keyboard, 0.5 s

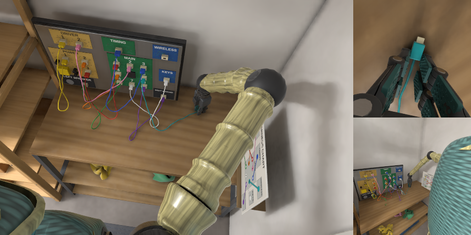R 220 1175 769, 5 100 2, 46 0 -89, 18. Camera 1954, 7 85 52, 100 -8 0

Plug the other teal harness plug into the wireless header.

> x18
